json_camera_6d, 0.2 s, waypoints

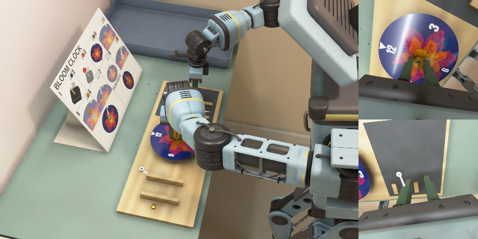R 60 -122 1658, -3 67 74, 8 -74 67, 29. L -9 54 1526, -3 67 74, 100 7 -3, 24. Base. Camera 2031, 3 -67 -74
{"right": {"position": [0.060, -0.122, 1.658], "rotation": [-0.997, -0.073, 0.031, 0.075, -0.739, 0.670], "gripper": 0.029}, "left": {"position": [-0.009, 0.054, 1.526], "rotation": [0.069, -0.739, 0.670, 0.997, 0.070, -0.025], "gripper": 0.024}, "base": [0.000, 0.000, 0.000]}

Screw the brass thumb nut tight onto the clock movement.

{"right": {"position": [0.060, -0.122, 1.658], "rotation": [-0.997, -0.073, 0.031, 0.075, -0.739, 0.670], "gripper": 0.029}, "left": {"position": [-0.009, 0.053, 1.526], "rotation": [0.780, -0.449, 0.435, 0.625, 0.592, -0.510], "gripper": 0.000}, "base": [0.000, 0.000, 0.001]}
